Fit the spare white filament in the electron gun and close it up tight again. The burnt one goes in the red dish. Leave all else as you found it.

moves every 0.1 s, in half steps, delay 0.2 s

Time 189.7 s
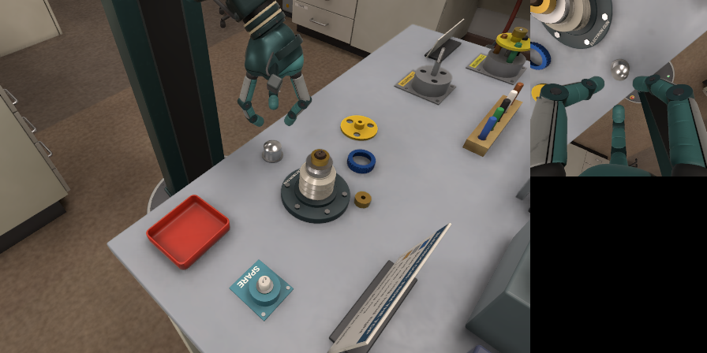C548 R505597379501600500414501551044t500470653i526515653m474515653e464560442

R563490409
R554502423
R541514443498498499500
R524530469
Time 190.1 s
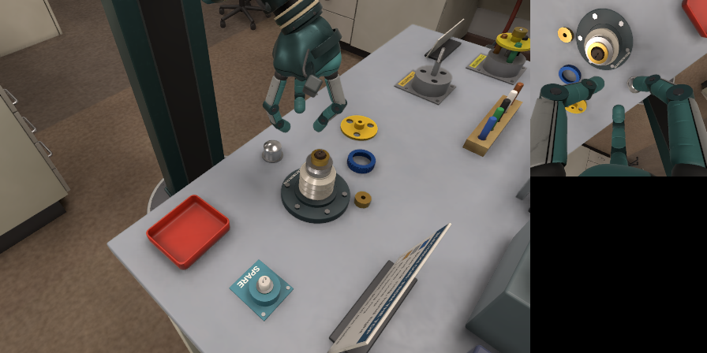C548 R517593361500600501414499551044t500470653i526515653m474515653e474554424

R510540487
R502542496
R500540500
R500526500
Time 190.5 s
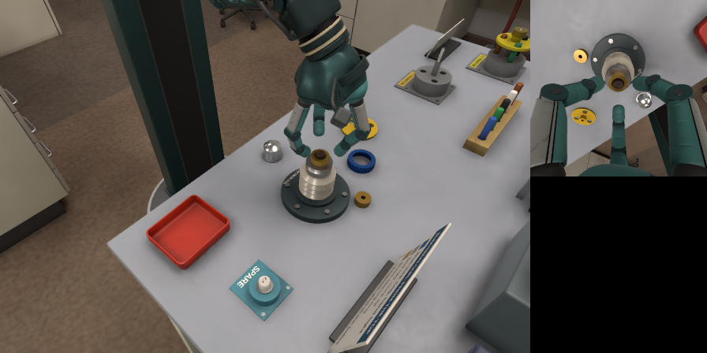C548 R522599355500600500413500550044t500470653i526515653m474515653e476552421

hold
hold
hold
Rt500506500i495497500m506497500
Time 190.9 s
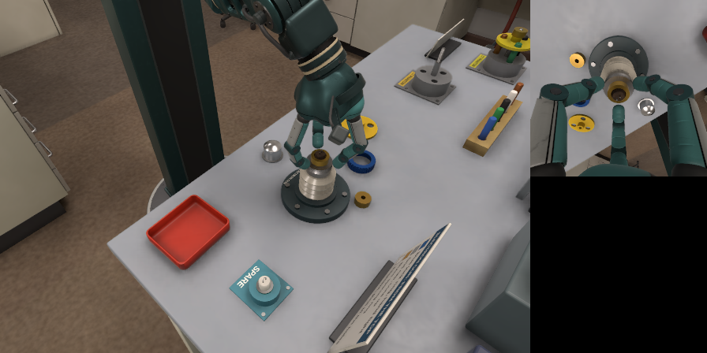C548 R522603355500600500413500550044t500470653i526515653m474515653e476552422

hold
hold
Rt500506500i495497500m506497500
Rt500505500i495497500m506497500
Rt500506500i495497500m506497500
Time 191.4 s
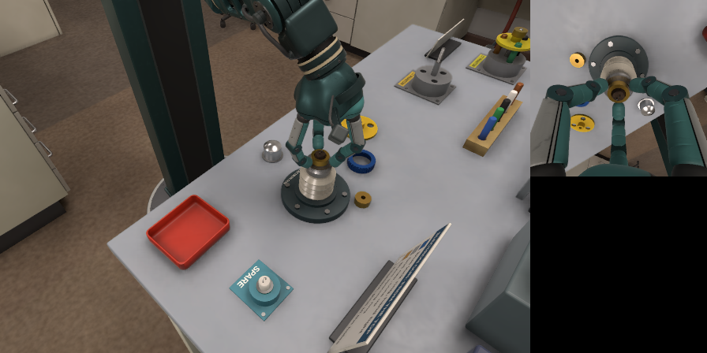C548 R522603355500600500413500550031t500476653i521512653m479512653e475552422

Rt500501500i495497500m502499499
Rt500504498i496497498m506497497
Rt500507496i491495495m510494494
Rm510494495
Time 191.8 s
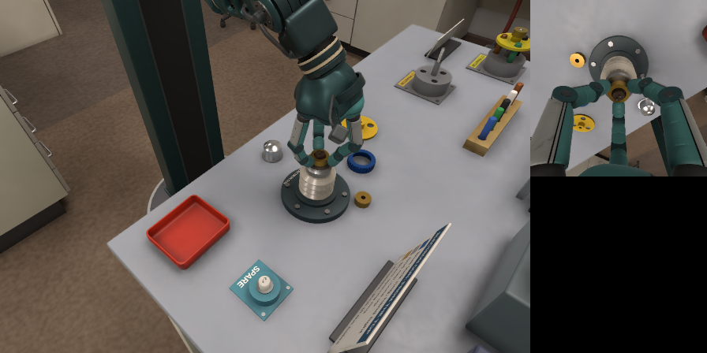C548 R522603355500600500413500550026t500478653i518511654m482511653e475552422

R500494500t500507497
R500484500m509495496
R500470500
R498460499
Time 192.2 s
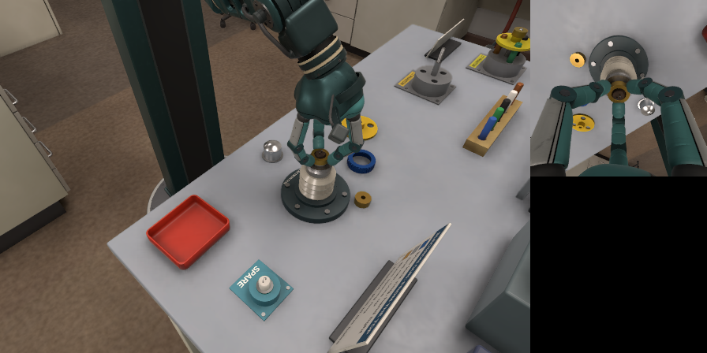C548 R522602355500600500413500550025t500479652i518510652m482510653e476552422

R486456503
R466460508
R440476514500502500500
R414494519
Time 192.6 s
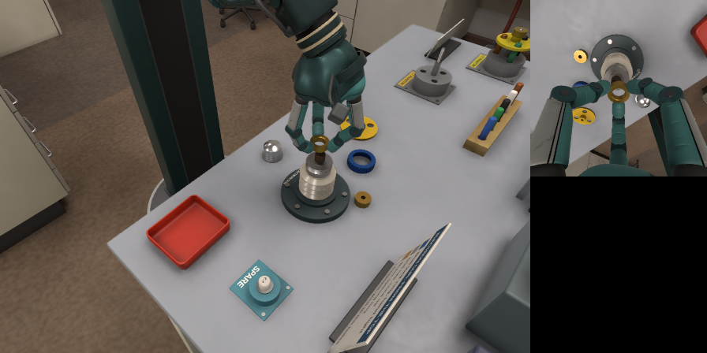C548 R519594356500600500413500550025t500479652i518510652m482510653e475553422

R399510523
R398518523
R410538519
R431566515
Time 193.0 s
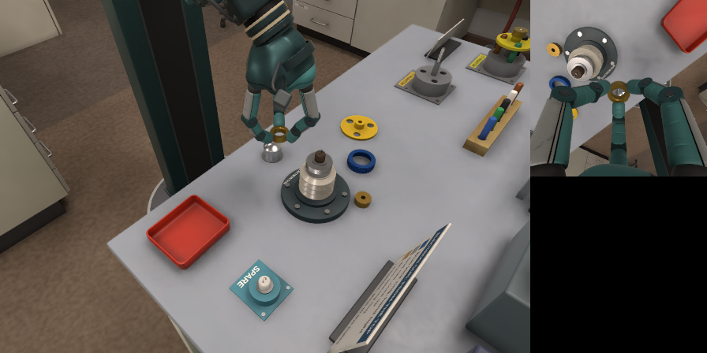C548 R503594360501600499414501551025t500479652i518510652m482510653e468556427

R457586510
R481594505
R497588501
R500572500t500508497i491494495m510494495
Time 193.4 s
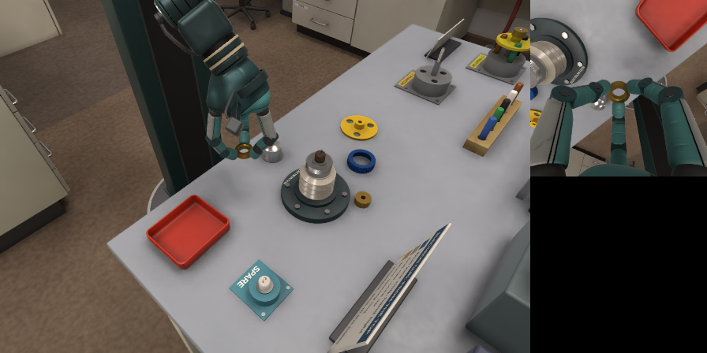C548 R490610362501600500414501551025t500479652i518510652m482510653e461559436

R500556500t500509497i489493495m511493495
R500546500500502500500m512493494
R500532500t500506497i493495496m508494496
R501514498t500506497m508494496
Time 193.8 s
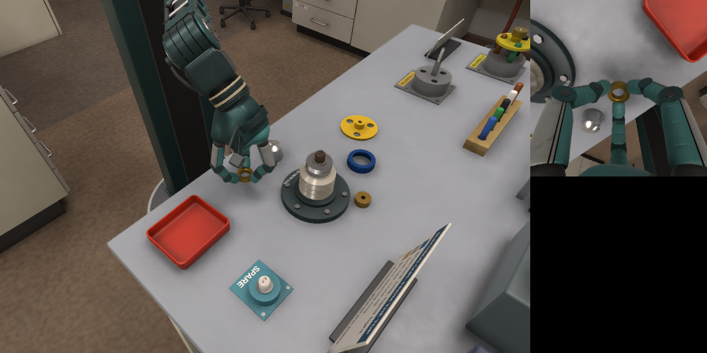C548 R490623362500600500414500551024t500480652i518510652m482510653e461559436

Rm508494496
Rm508494496
hold
R499502502
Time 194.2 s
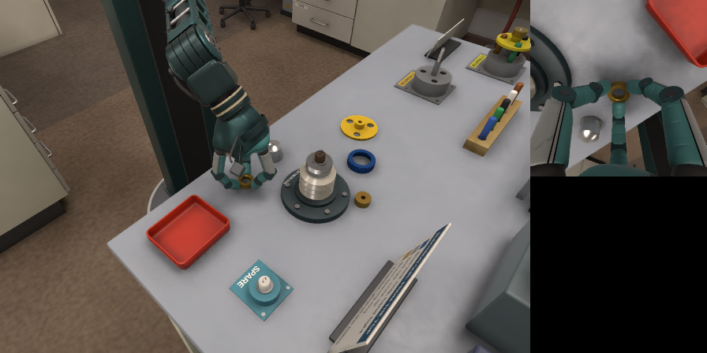C548 R490625362500600500414500552025t500479652i518510652m482510653e461559435

R500506500
R500510500
R500510500
R500508500
hold
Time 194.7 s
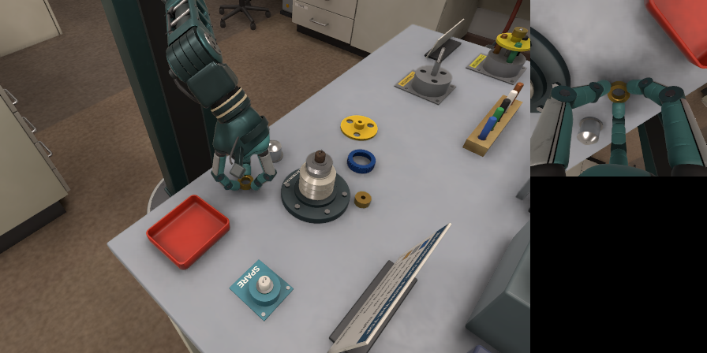C548 R490626362500600500414500552025t500479652i518510652m482510653e461559435

R500504500t500507498i491494497m509494496
Rt500508497i490494496m510493495
Rt500509497i489493495m511492495
Rt500505498i495496497m506496497
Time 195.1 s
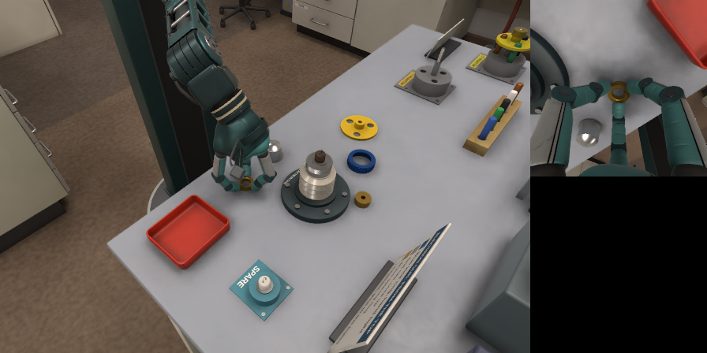C548 R490627362500600500414500552025t500479652i518510652m483510652e461559435

R500502500t500499500i500500499m501500500
Ri501501500m499500500
R500500500t500498500i501501500m498501500
Rt500498500i502501500m498501500
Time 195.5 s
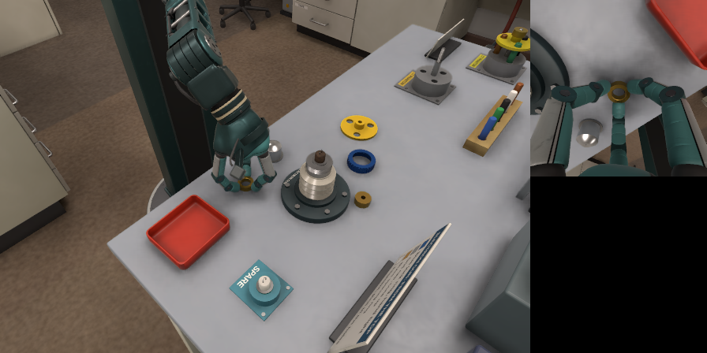C548 R490627362500600500414500552027t500478653i519511652m482510653e461559435

R502498501t500497500i502501500m497502500
R502488501t500495500i504502500m494503500
R500472500m495503500
R500448500m497502500
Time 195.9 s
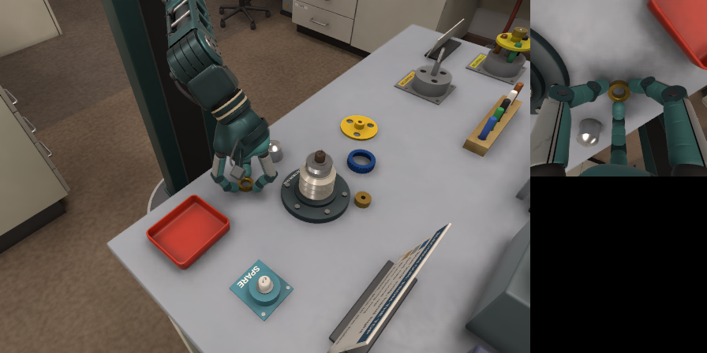C548 R490626362500600500414500552033t500475653i522512652m479512652e461559435

R500426500
R500408500
R502400501
R517404496500498500500
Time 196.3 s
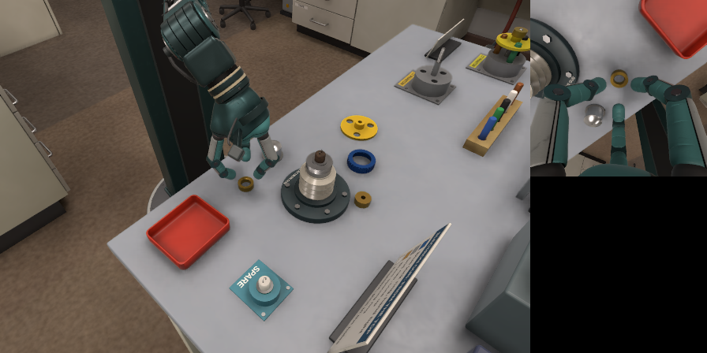C548 R490612362500600500414501551039t500472653i524514652m476514653e461559436

R543416490
R569438485
R588464480
R597484479
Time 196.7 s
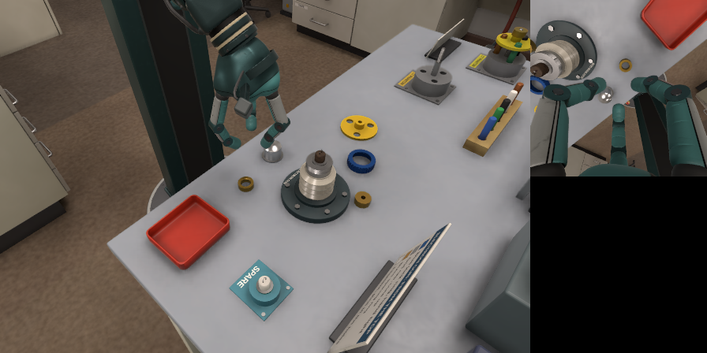C548 R498595361501600499414501551039t500472653i524514652m476514653e465557430

R600494478
R586502481500500500500
R562514487
R535526493
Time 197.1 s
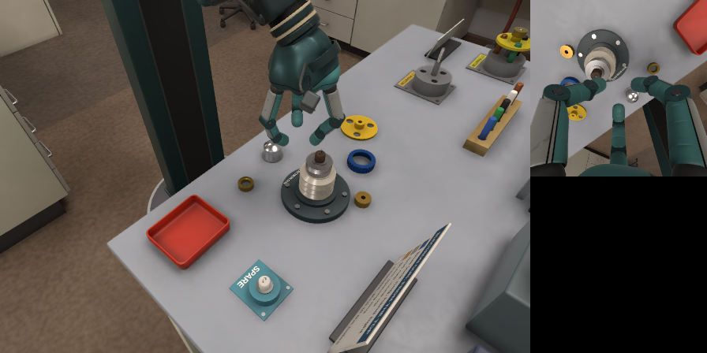C548 R517593356500600500414500551039t500472653i524514652m476514653e474553422

R517534496
R504538500
R500538500
R500530500
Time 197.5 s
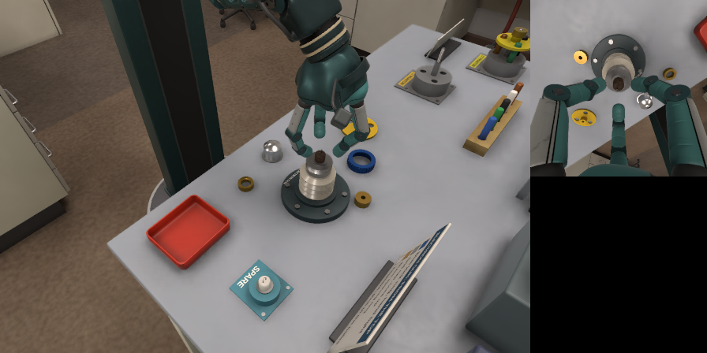C548 R522599355500600500414500551039t500472653i524514652m476514653e476552421

R500514500
hold
hold
Rt500503500i498499500m502499500
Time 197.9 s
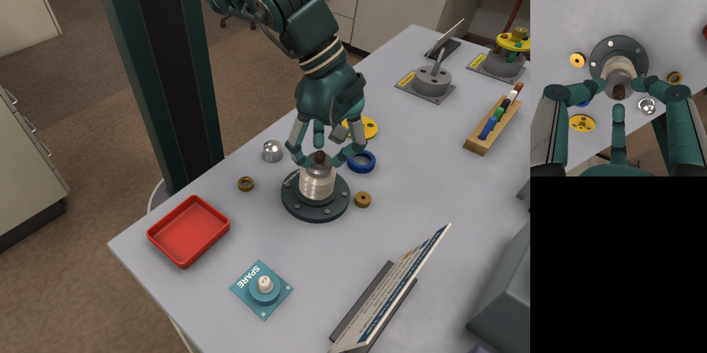C548 R522603355500600500414500551039t500472653i524514652m476514653e476552422

R500500500t500505500i496498500m504497500
Rt500505500
Rt500505500i496498500m504497500
Rt500505500i496498500m505497500
Rt500505500i496498500
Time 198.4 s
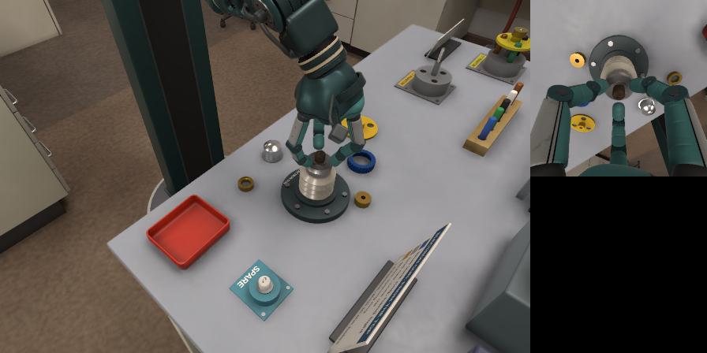C548 R522603355500600500414500551031t500477652i521512652m479512653e476552422

Rt500505500i496498500m505497500
Rt500505500i496498500m505497500
Rt500505500i496498500m505497500
Rt500505500i496497500m505497500
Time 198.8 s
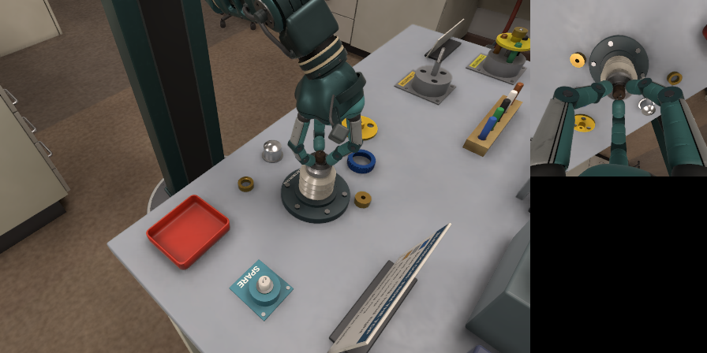C548 R522603355500600500414500551020t500483653i517510652m484509653e476552422

Rt500500499i495497500m501499500
Rt500505497i494496497m507496496
Rt500513493i484491490m517490489
Rt500517491i481489487m520488486
R500498500t500516492i482490488m519489488
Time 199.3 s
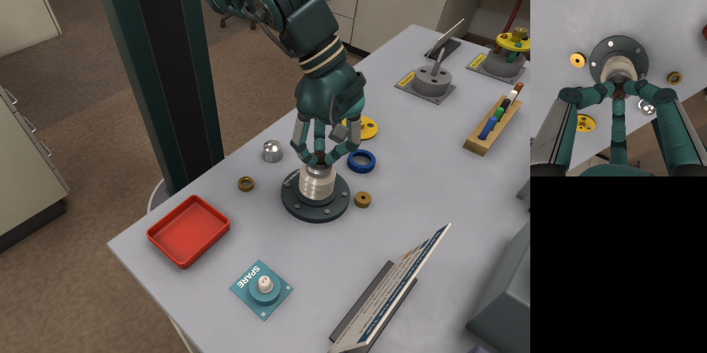C548 R522603355500600500414500551014t500485653i514508653m487508653e476552422

R500492500
R500484500
R500478500t500516492i482489488m520488487
R500470500t500518490i479488485m522487484
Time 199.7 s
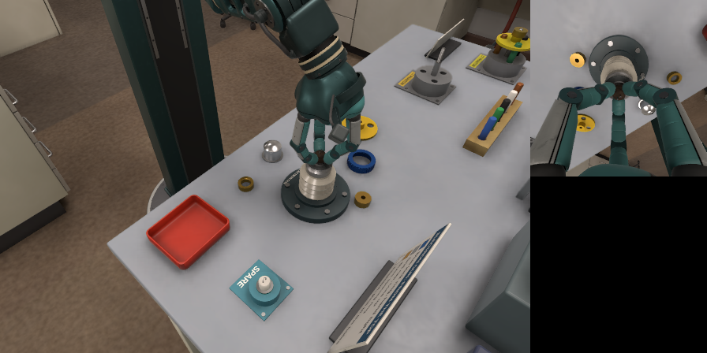C548 R522603355500600500414500551012t500486652i513507652m488507652e476552422

R500456500t500520489i477486483m525485482
R499448502m525485482
R500448500t500517490i480488486m522487485
R500458500t500515492i483490489m518489488
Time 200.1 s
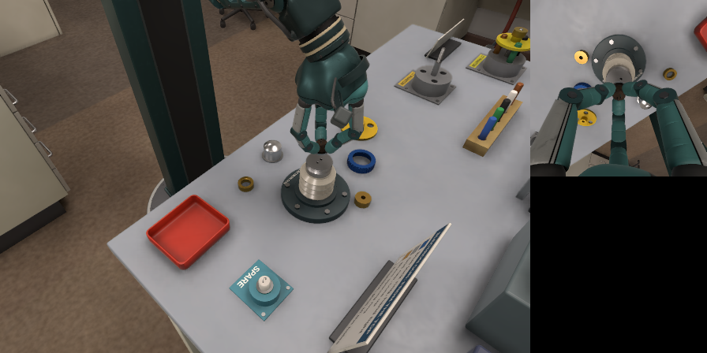C548 R522594355500600500414500551011t500487652i512507652m488507652e476552421

R500474500m518489488
R500490500m518489488
Rm518488488
hold
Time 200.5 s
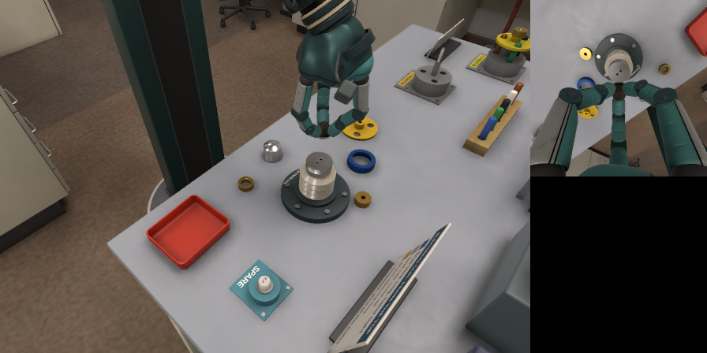C548 R522588355500600500414500551012t500486652i513507652m488507652e477551420

R498500499
R485502494498502499500
R467504486494504500500
R443510476490510498500
R422510468489514495500
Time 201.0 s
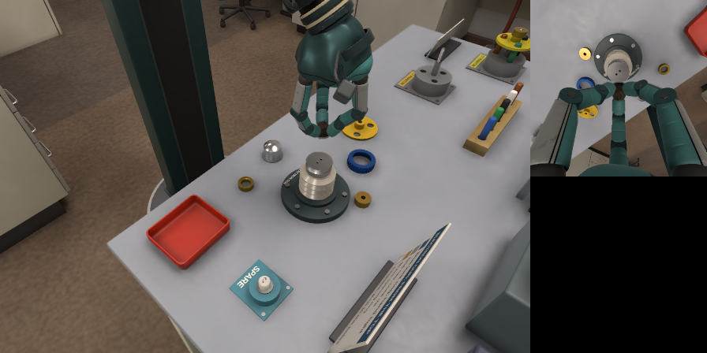C548 R520588355500600499414501551012t500486652i513507652m488507652e475552420

R409512465487516495500
R406512461486516497500
R406514461484516496500
R406514459484516496500m518488488
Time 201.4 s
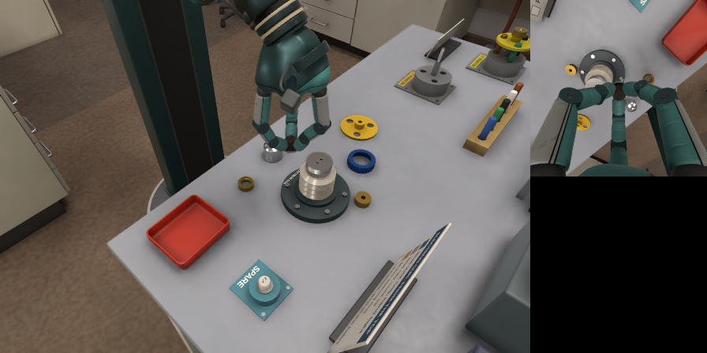C548 R504590348503599490420508559012t500486652i513507652m488507652e467555424

R406516461484516496500m518488488
R408520462484518496500m518488488
R413534464484518496500m518488488
R422552468483520495500m518488488
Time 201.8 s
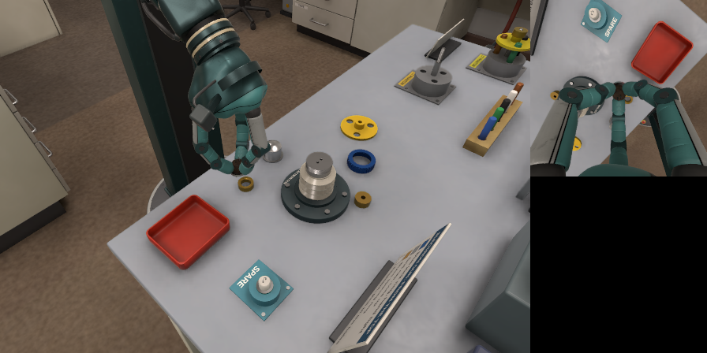C548 R485593339504598479427517567012t500486652i513507652m488507652e460556427

R443568476483520495500i482489488m519487487
R463574485484518496500t500518491i479488486m522486485
R483564495487512499500t500520489i477486483m524484482
R494548500492508499500i476486482m525484481
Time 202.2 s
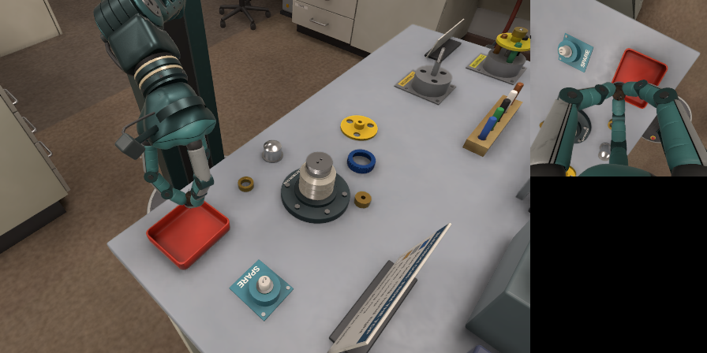C548 R471603333505595469437527573012t500486652i513507652m488507652e457557430

R500526500496504500500m525484481
Rt500520488i476486483m525484481
Rt500518490i479487486m522485484
Rt500514492i483490489m518488488
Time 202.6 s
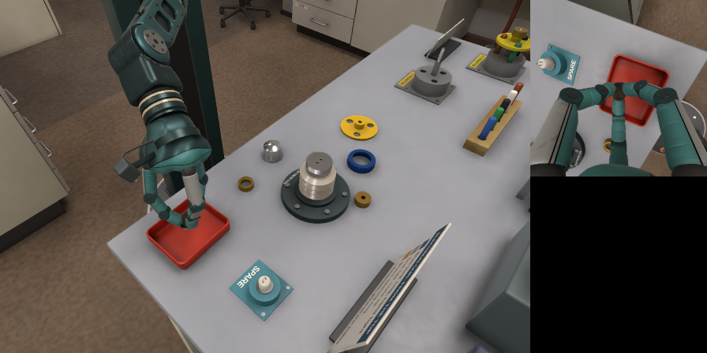C548 R469613332503593463442532575011t500487652i512507652m488507652e457558432

R499502502t500514493m518487488
R493512501m518487488
R487526501m518487488
R489536500m518487488
R493542501m518487488
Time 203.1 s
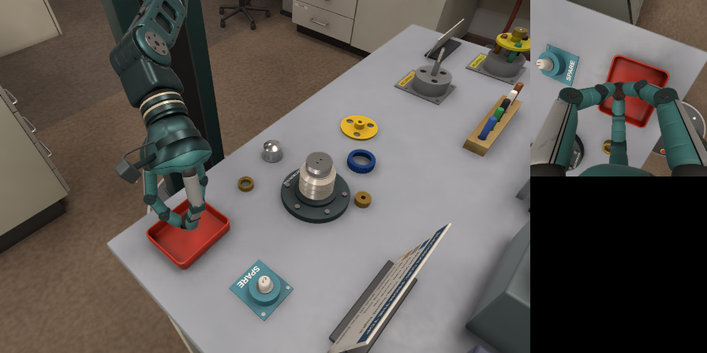C548 R468615332503593463442532575012t500486652i513507652m488507652e457558432

R497534501m518487488
R499522502m518487488
R500514500m518487488
R500512500m517487488
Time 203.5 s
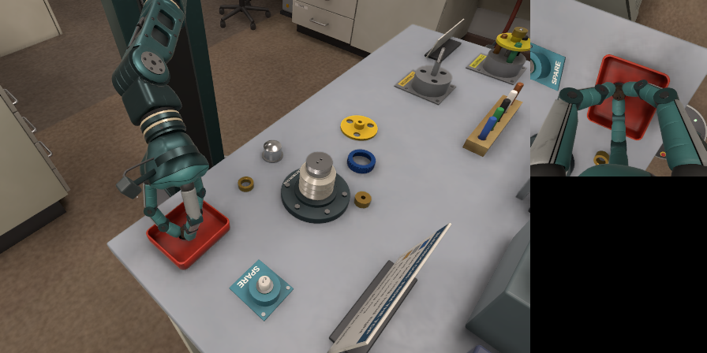C548 R466622332503593463442532575012t500486652i513507652m488507652e456558431

Rm517487488
Rt500516492i482489488m519486487
Rt500518490i480487486m521485485
Rt500520489i477486484m523484483
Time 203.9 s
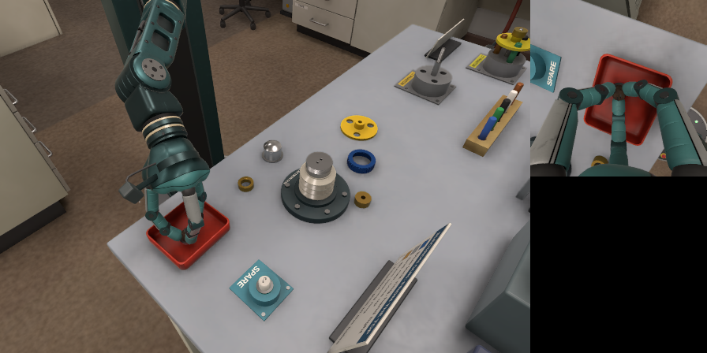C548 R466624332503593463442532575012t500486652i513507652m488507652e456558430

Rt500516492i481489488m519487487
Rt500505498i493496497m507495497
R502502501t500499500i501500500m499500500
R502500501501500498500t500499500i501501500m499501500
Rt500498500i502501500m498501500
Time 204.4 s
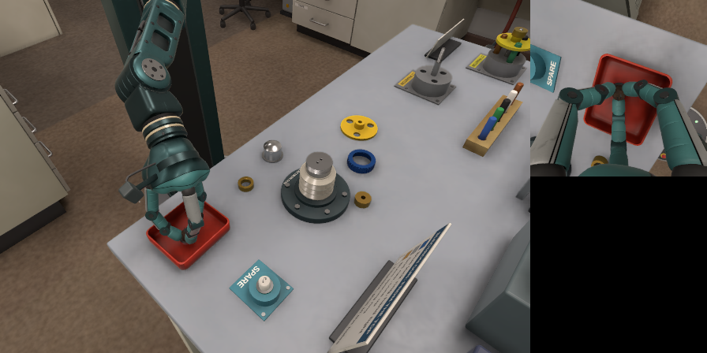C548 R466624332503593463442532575012t500486652i513507652m488507652e456558431

R500500500500500500500t500498500
R499496502t500494500i505503500m495503500
R500482506t500493500i506503500m494503500
R499466513
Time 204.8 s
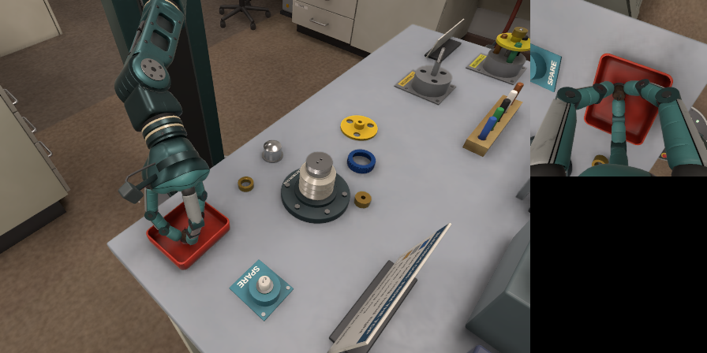C548 R466624333503593463442532575018t500483653i515509652m485508653e456558431

R498448514504498502500i502501500
R501434509508494501500
R514422493514492503500
R530418474518490503500
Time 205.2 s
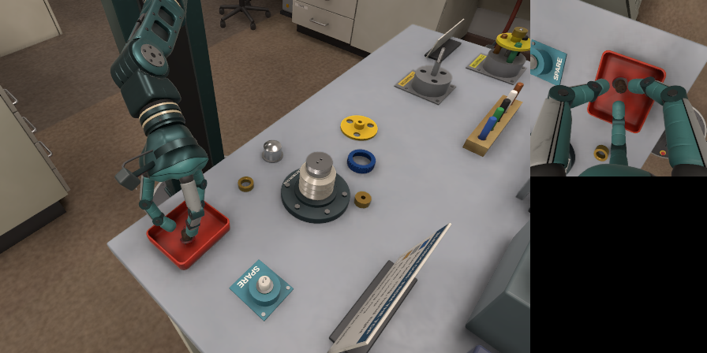C548 R466617335503593463442532575030t500477653i520512652m480511653e456559434

R546422456520488504500
R556432447518488503500
R564438444518488503500
R566440445518488503500
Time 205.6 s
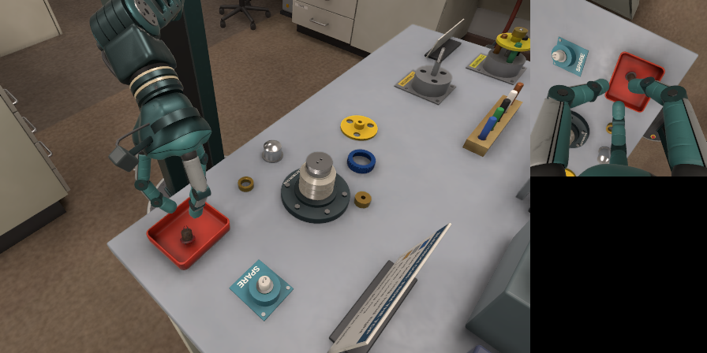C548 R472601331504597474436522574030t500477653i520512652m480512653e458556424

R566440445517488505500
R563440446518488503500
R561444447516490502500
R555448451514490502500
